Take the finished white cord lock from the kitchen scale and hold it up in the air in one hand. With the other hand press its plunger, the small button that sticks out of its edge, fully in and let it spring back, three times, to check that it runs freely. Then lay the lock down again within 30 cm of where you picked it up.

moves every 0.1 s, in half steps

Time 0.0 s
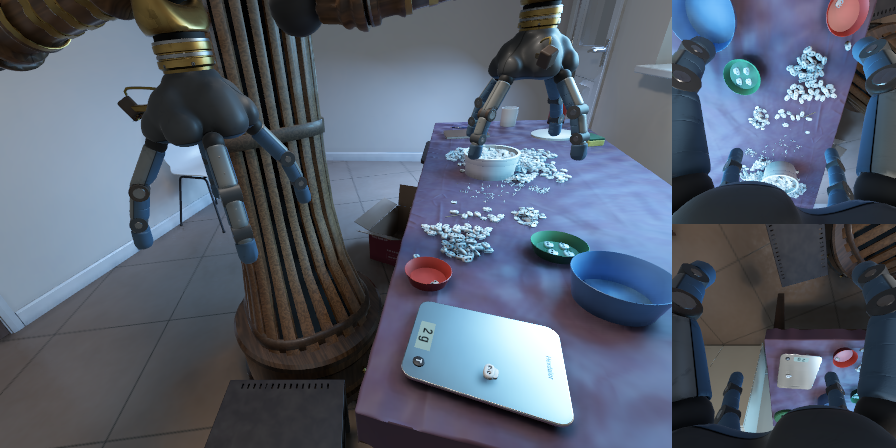C528 R456546349500600500590500544195t500390679i609500679m500609679r391500679e360481391 L581544402500600500410500456195t500610679i610500679m500390679r390500679e481478433

R501498502 L501500502
Ri503500499r497500499
Ri513500494r487500494
Ri523500489r477500489
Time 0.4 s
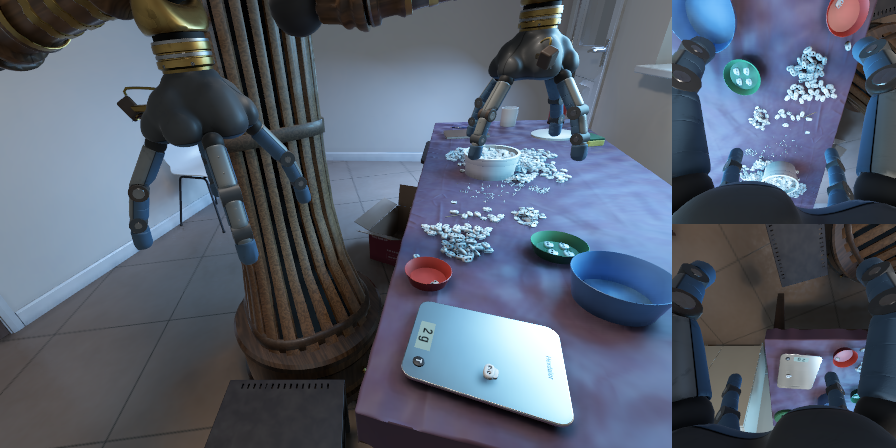C528 R456546348500600500590500544195t500390679i617500676m500609679r383500676e360481390 L581544402500600500410500456195t500610679i610500679m500390679r390500679e481478433

Ri526500486r474500486
Ri521500486r479500486
Ri514500489r486500489
Ri509500493r491500493
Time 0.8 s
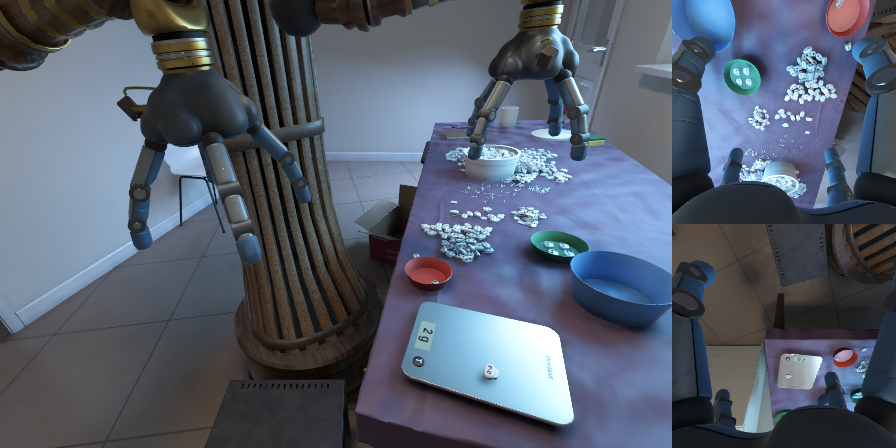C528 R456546348500600500590500544195t500390679i643500660m500609679r357500660e360481390 L581544402500600500410500456195t500610679i610500679m500390679r390500679e481478433

hold
hold
Li503500499r497500499
Li513500495r487500495
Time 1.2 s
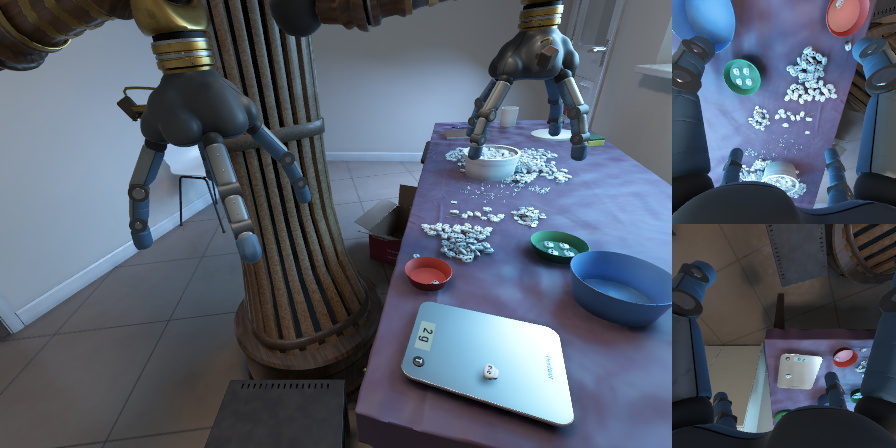C528 R456546348500600500590500544195t500390679i645500658m500609679r355500658e360481390 L581544402500600500410500456195t500610679i610500679m500390679r390500679e481478433

Li523500489r477500489
Li529500483r471500483
Li523500484r477500484
Li513500490r487500490
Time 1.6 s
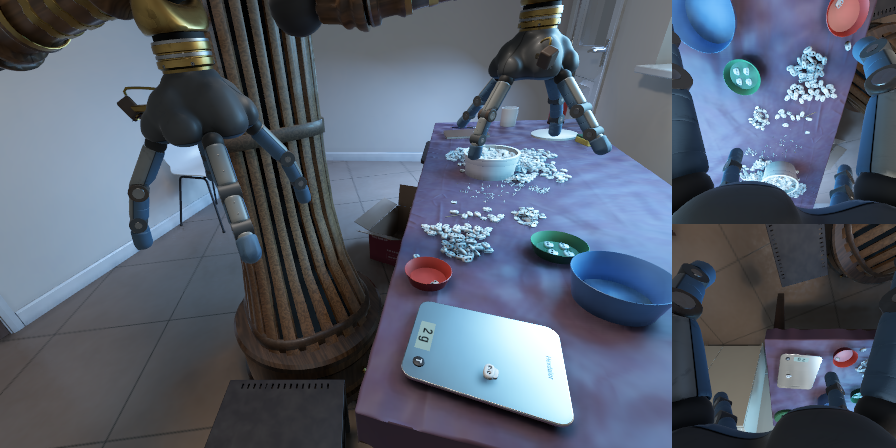C528 R456546348500600500590500544195t500390679i645500659m500609679r355500659e360481390 L581544402500600500410500456195t500610679i642500661m500390679r358500661e481478433

Li506500495r494500495
Li504500496
Li502500498
Li502500498e508512512
L502498504i504500496e517532532
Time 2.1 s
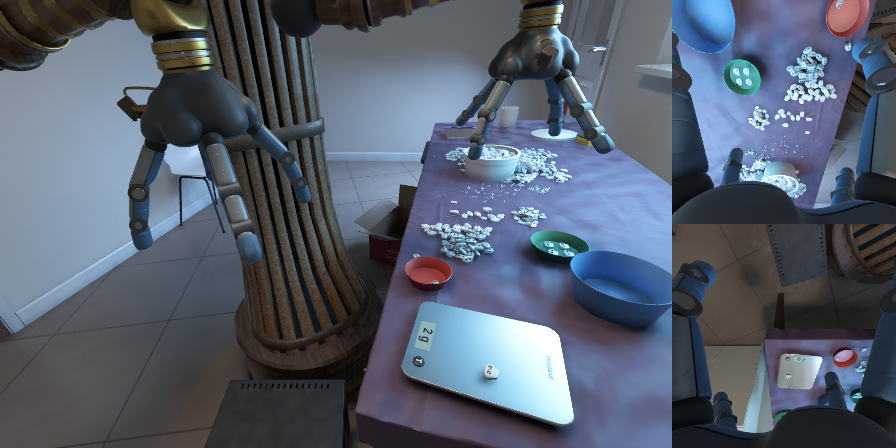C528 R456546348500600500590500544195t500390679i645500659m500609679r355500659e360481390 L581544402500600500410500456195t500610679i643500660m500390679r356500659e482479434

Le524544546
Le529546548
Le532542549
Le534538548
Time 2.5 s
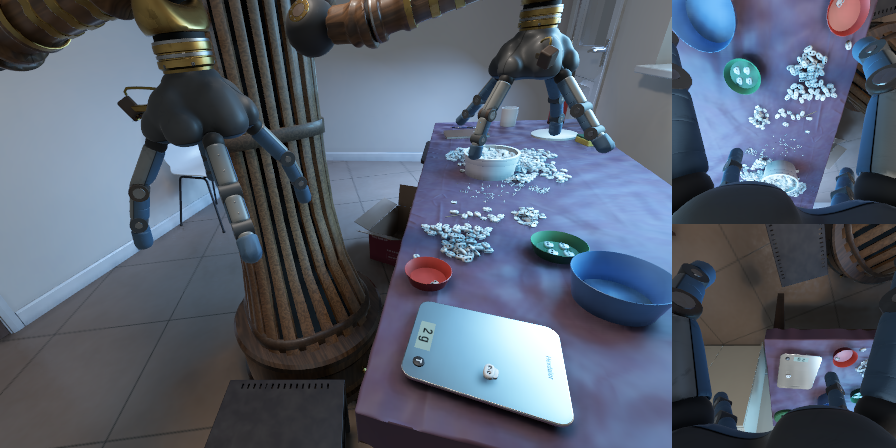C528 R456546349500600500590500544195t500390679i645500659m500609679r355500659e361481390 L581544402501600501410501456195t500610679i643500660m500390679r356500659e487489445

Le535536545
Le537534545
Le538530544
Le539526541
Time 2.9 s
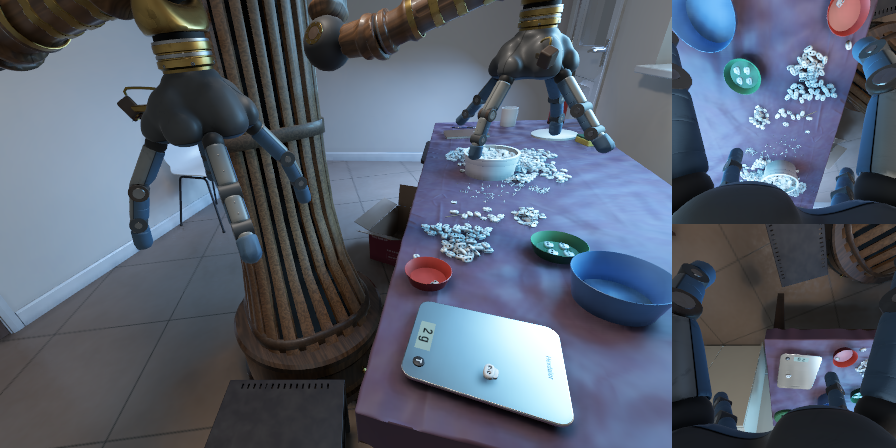C528 R456546348500600500590500544195t500390679i645500659m500609679r355500659e360481390 L581544402501600501410501456195t500610679i643500660m500390679r356500659e495496456

Le539524539
Le537520536
Le536516534
Le534514530
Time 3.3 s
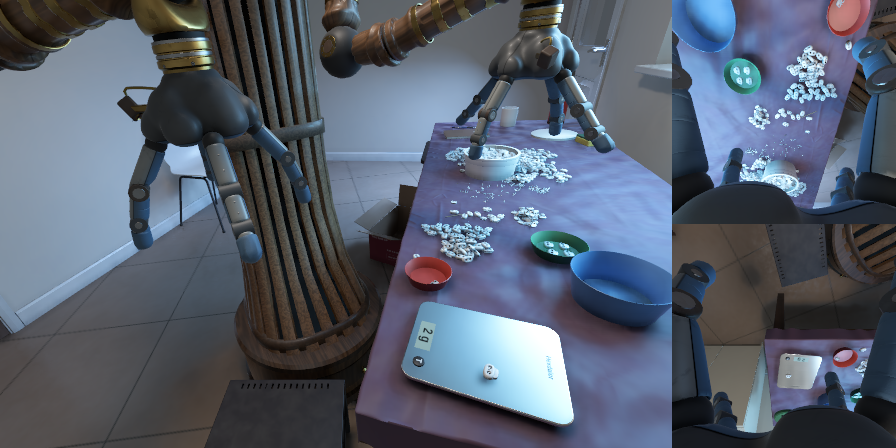C528 R456546348500600500590500544195t500390679i645500659m500609679r355500659e360481390 L581544402501600501410501456195t500610679i643500660m500390679r356500659e503501465

Le533512528
Le532510525
Le528508522
Le526506518
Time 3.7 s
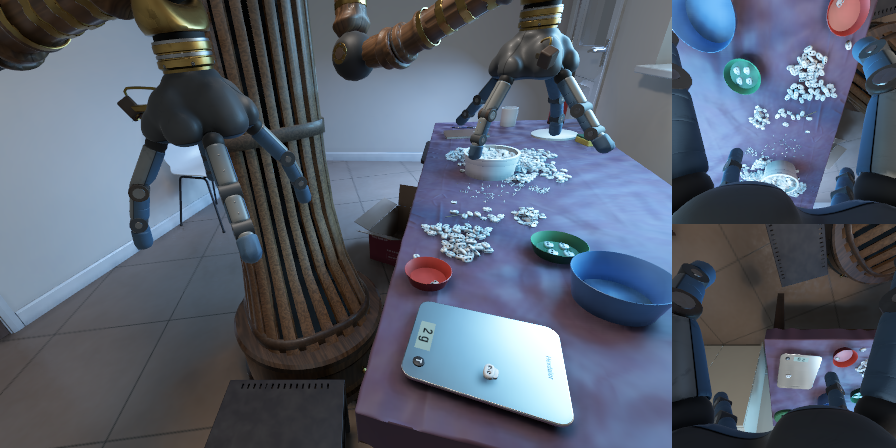C528 R456546349500600500590500544195t500390679i645500659m500609679r355500659e360481390 L581544402500600501410501456195t500610679i643500660m500390679r356500659e509504472

Le522506514
L499500503
hold
hold
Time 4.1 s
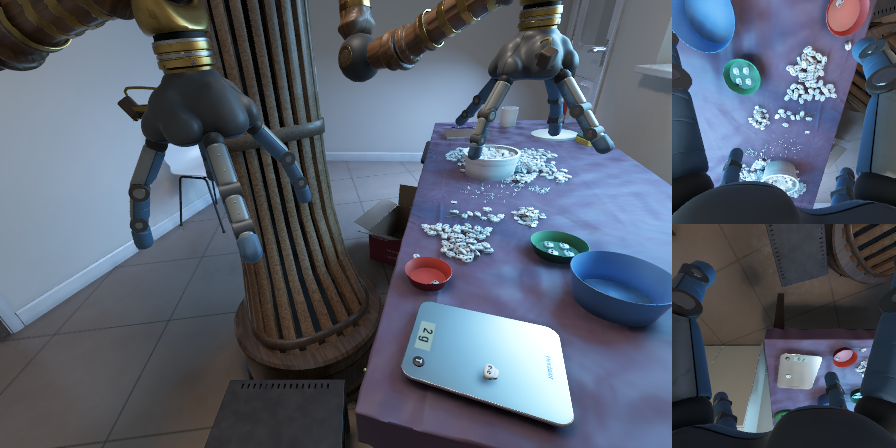C528 R456546349500600500590500544195t500390679i645500659m500609679r355500659e360481390 L581544402500600500410500456195t500610679i643500660m500390679r356500659e512505474

R513494498500498500500t500501500m500499500 L494498501492496502500t500499500i503500498m500501500
R526488494500494500500t500507500m500494500 L486498498484492503500t500493500m500507500
R544484490500490500500t500512500m500488500 L480498496477490507500t500488500m500512500
R555480485498488501500t500511500m500489500 L477496493472486511500t500489500m500511500
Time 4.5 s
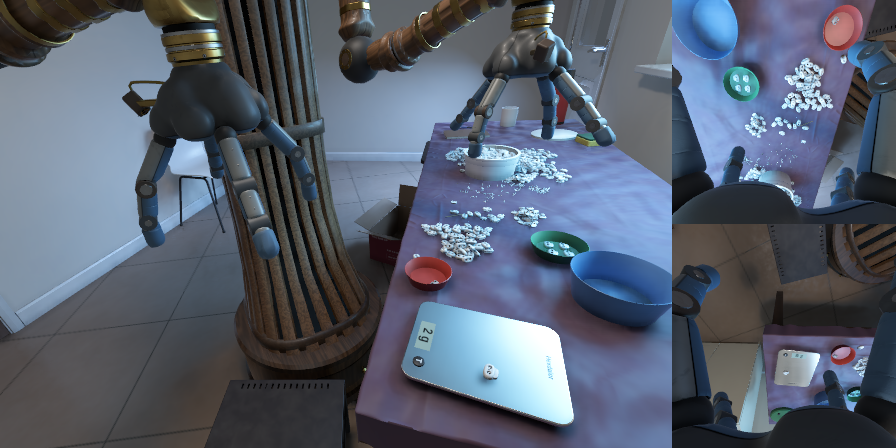C528 R461544347500600501588500548185t500398679i645500659m500602679r355500659e365480386 L578544400498599490413494452185t500602679i645500658m500398679r356500659e513506482

R561478484498486501500t500508500m500489500 L473496490472486515500t500492500m500511500
R561480484500486500500t500506500m500489500 L472496491472486520500t500494500m500511500
R560482483499488498500t500505500m500489500 L472496491472486524500t500495500m500511500
R559482483499488498500t500506500m500489500 L473496490475488527500t500494500m500511500
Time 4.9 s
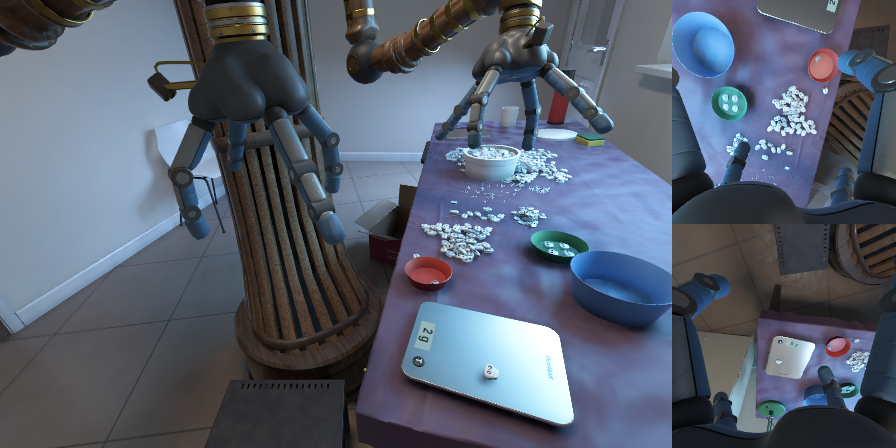C528 R474540343499600501583500556161t500408679i645500659m500588679r355500659e377476377 L572543397488594470421473446161t500592679i646500657m500412679r356500659e519508497

R559482485499486498500t500507500m500489500 L473496490478490528500t500493500m500511500
R560484483497486499500t500508500m500489500 L474498492480490532500t500492500m500511500
R559484481497486499500t500508500m500489500 L476498491480492534500t500492500m500511500
R560484483499486498500t500508500m500489500 L478498491483494535500t500492500m500512500
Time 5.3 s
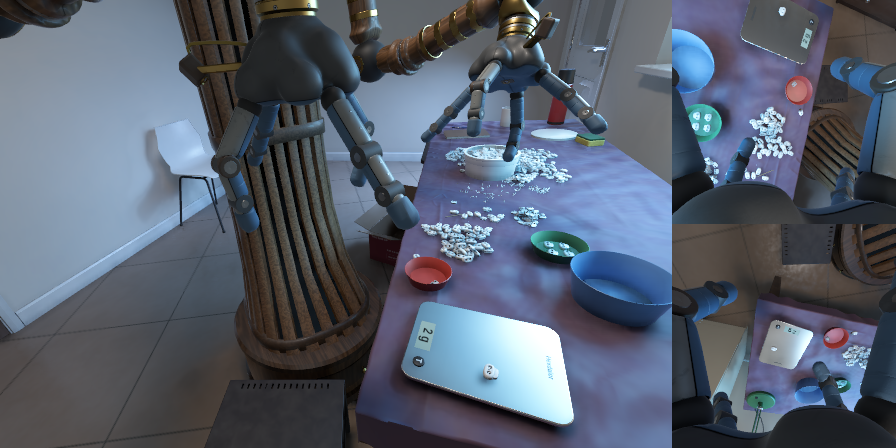C528 R486537339499600500577501564141t500416679i645500659m500577679r355500659e389472369 L566542394474586456432451446141t500584679i646500657m500423679r356500659e522508504

R560486483499488498500t500508500m500488500 L479498492486494535500t500492500m500512500
R560488483499488498500t500508500m500488500 L479498492488494536500t500492500m500512500
R559488483499486498500t500508500m500488500 L479498492490496536500t500492500m500512500
R559488483499486498500t500508500m500488500 L481498492492498535500t500492500m500512500
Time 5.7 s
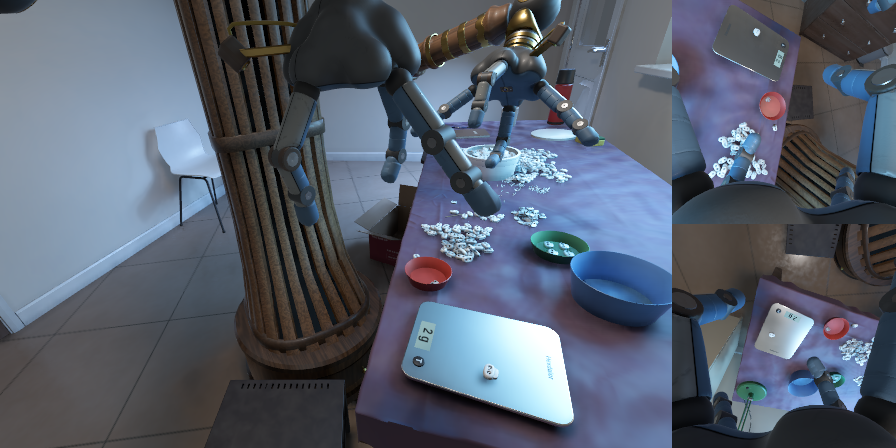C528 R501534335499600500569500572114t500427679i645500659m500561679r355500659e401466363 L560542391453570446452428449114t500573679i646500657m500439679r356500659e521508503

R560490483499486498500t500511500m500487500 L481498493493500537500t500489500m500512500
R559490481497486499500t500512500m500487498e562466477 L481498492493502537500t500488500m500513500
R560492483497486499500t500512500m500487493 L481500492495502536500t500488500m500513500
R559492481499486498500t500513499m500488488 L481500492497502535500t500487500m500513500
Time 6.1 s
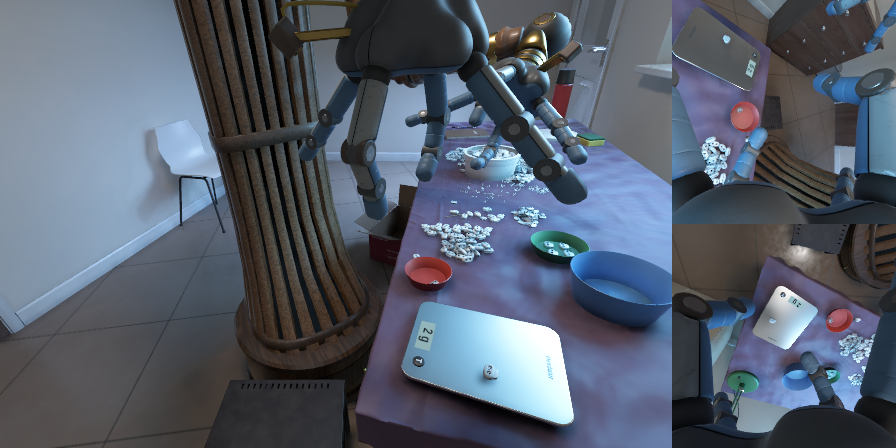C528 R515532331499600500561501579084t500441679i645500659m500545677r355500659e415459359 L556541389436551443474415453085t500559679i646500657m500454679r356500659e519508494

R560494483499488498500t500513499m500489486 L481498493497502535500t500487500m500513500
R559494483499488498500t500513495m500489490 L481498493497504537500t500487500m500513500
R550494485499488498500t500512491m500495495 L481500493497506537500t500487499m500506499
R541496487499490498500t500510489m500496499 L483500492497506535500t500487499m500507499
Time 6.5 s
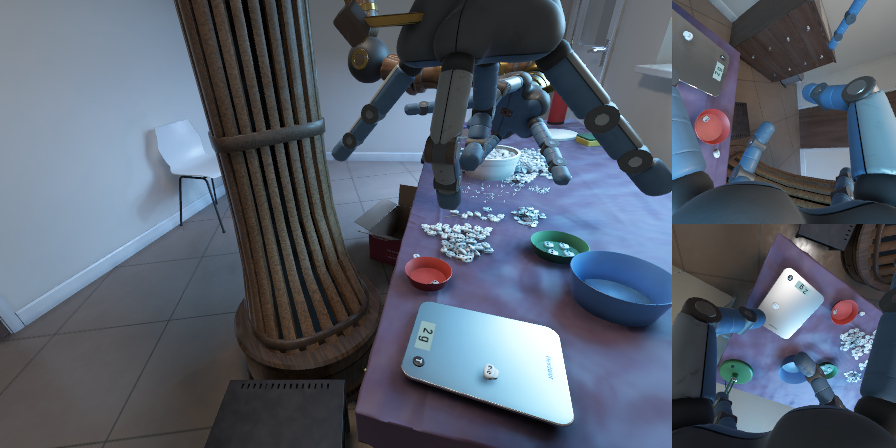C528 R527531327499600501554500584057t500456676i645500659m500533663r355500659e429454358 L553540387424532443495410456057t500544679i646500657m500467680r356500659e518506482

R527498492497494499500t500511489m500497500 L483498492498506532500t500487500e515488453
R515496495497496499500t500510495i501500499m500497499r499500499 L483498492498506529500t500498500m500502500e527490474
R508498498t500506499i498500501m500488494r502500501 L488500497499506527500t500494497i497500503m500513495r501500500e533492486
R503498501t500497501i501500499m500499500r499500499 L488498497500506524500t500497500i501500500m500501500r499500498e533494491
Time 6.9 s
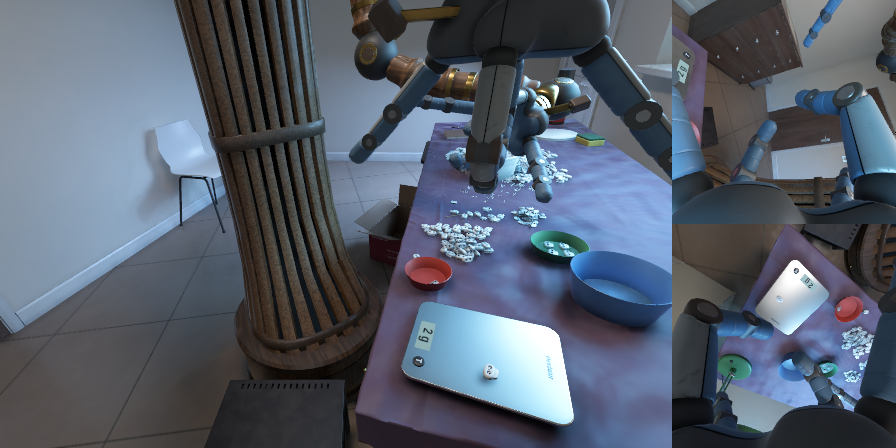C528 R533531325500600500550500587037t500470665i644500660m500527661r356500660e434451358 L549540385416509447517411458039t500532678i646500658m500474678r356500660e523505476

Rt500498498 L490498498500504520500t500495498i499500501m500506497r499500499e527494492
Rt500500497 L492500497500502513500t500489496i496500503m500513493r499500499e521494492
Rt500503498 L493500499499502507500t500500501i500500499m500496502r495500495
Lt500501501i503500497m500498501r496500496
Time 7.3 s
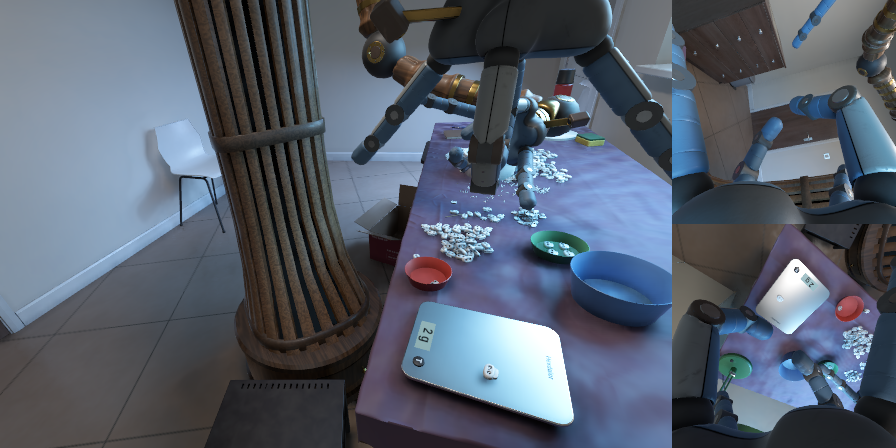C528 R533531325500600500550500587039t500469663i644500660m500528663r356500660e434451358 L548540384414499449526413458020t500523675i639500663m500483674r360500663e527504476

Rt500505498i501500499m500494497r499500499 L496498502500500500500t500505503i505500496m500489505r497500497
Rt500502500i503500497m500500501r497500497 Li505500496
Rm500501501 Li505500496r497500497
Rt500499501 Lr496500497
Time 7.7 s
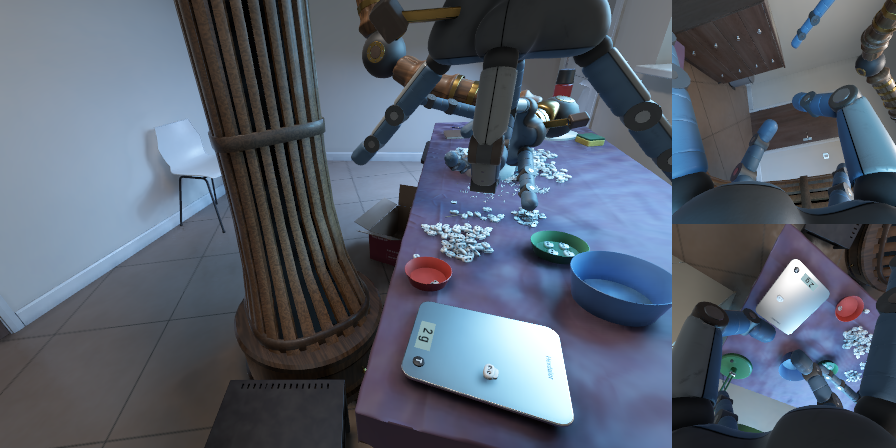C528 R533531325500600500550500586035t500472662i643500660m500527663r357500660e434451358 L548540384414499449526413458035t500528678i644500660m500473678r362500664e527504476

Li502500498
R495498504i504500496 L496496502
R495496504 Lr495500496
Lr495500496
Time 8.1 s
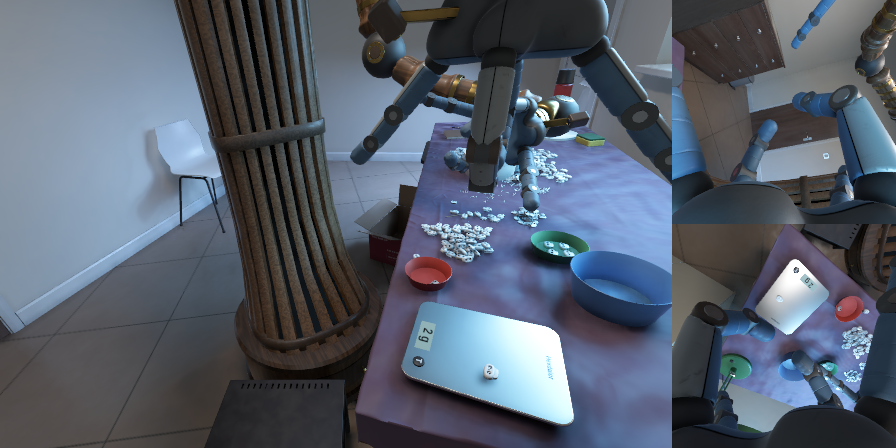C528 R533531325500600500550500586036t500472663i643500660m500528663r357500660e434452358 L547540385414499449526413458036t500528679i646500658m500473678r358500661e527504476

L496498502
hold
Lr498500498
R498500501
R496504502e506502499 L499496503e504506498
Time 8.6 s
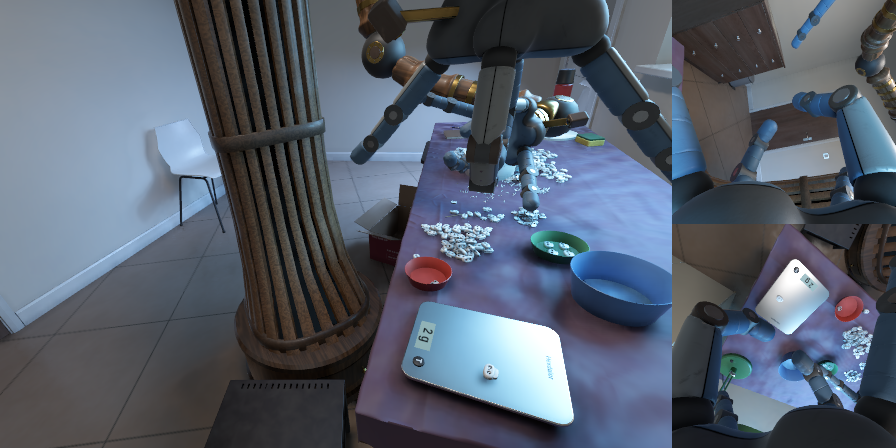C528 R533531325500600500550500587036t500472663i643500660m500528663r357500660e434452358 L547539385414499449526413458036t500528679i646500658m500473678r356500660e527504476

R496510502e506506499 Lr497500497e502512499
R496512502e506512499 Le499516498
R498514501e507516501 Le499518498
R498520501e507520501 Le498522501
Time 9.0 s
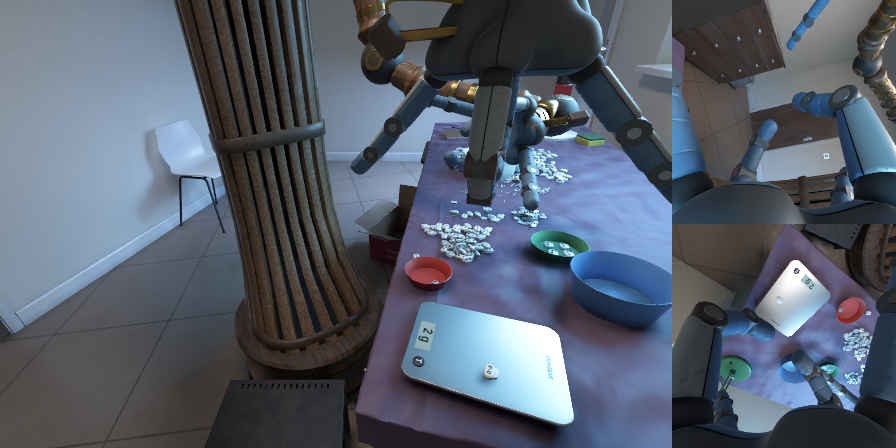C528 R533535325500600500550500586036t500472663i643500660m500528663r357500660e434454358 L547539385414500449526413457036t500528679i646500658m500473678r356500660e526508478

R499524503e507524501 L496498502e498526501
R497526504e507526501 Le497528499
R496528502e507530501 Le497532499
R496532502e507532501 Le498536501
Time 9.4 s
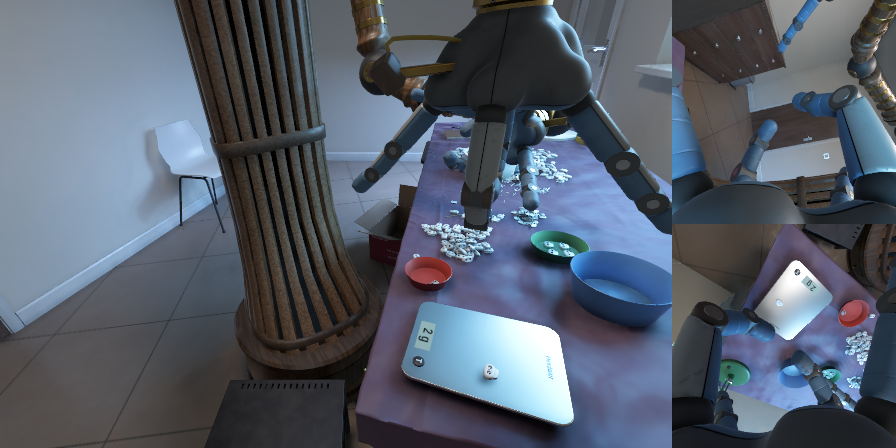C528 R533542325500600500550500586036t500472663i643500660m500528663r357500660e434461358 L547539385414500449525413457036t500528679i646500658m500473678r356500660e525514480

R498536501e507536501 Le498538501
R498536501e507538501 L498496501e497540499
R496538502e507540501 Le497542499
R496540502e505540502 Le499542498
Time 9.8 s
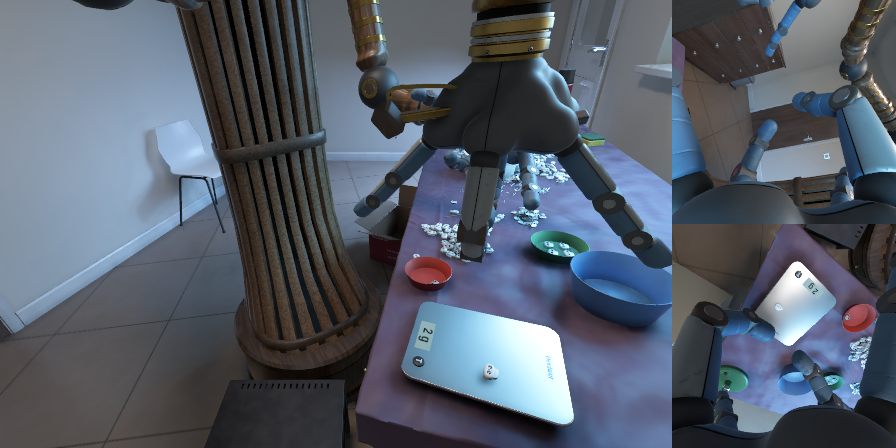C528 R533550325500600500550500586036t500472663i643500660m500528663r357500660e434469358 L547539385414500449525413457036t500528679i646500658m500473678r356500660e524524481

R499542503e507540501 Le499540498
R499542503e507540501 Le500540496
R498542501e507542501 Le499540494
R496542502e505542502 Le499540494
